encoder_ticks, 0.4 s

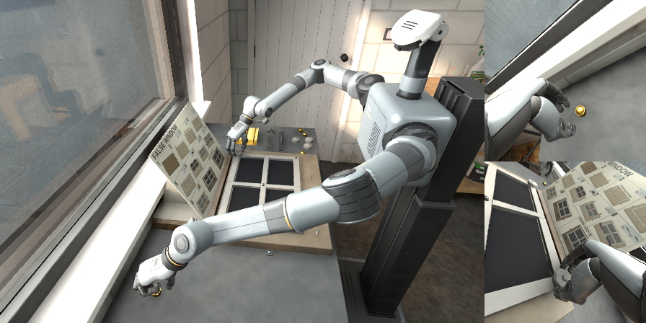R joints 64 75 -77 107 85 -34 1, 608 -200 30, 2 1 -100, 70 72 2, 34, tips 16 19 124, 26 69 125, 6 70 125, -14 43 56. L joints 80 69 -109 69 80 -27 49, 720 475 26, 2 0 -100, -97 -26 -2, 33, tips 17 -22 123, 26 -72 125, 6 -71 125, -13 -40 67. Torso joints 671. Base. Camera 437 861 718, 12 -81 -57, -99 -13 -1
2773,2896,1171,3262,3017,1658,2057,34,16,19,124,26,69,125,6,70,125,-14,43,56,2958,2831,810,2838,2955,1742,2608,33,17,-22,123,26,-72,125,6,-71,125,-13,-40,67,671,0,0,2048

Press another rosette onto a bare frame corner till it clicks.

2765,2887,1167,3252,3011,1667,2054,18,19,52,114,25,53,120,6,51,118,-14,42,57,2957,2827,811,2832,2959,1740,2604,33,17,-22,123,25,-71,125,6,-72,125,-13,-40,67,671,0,0,2048
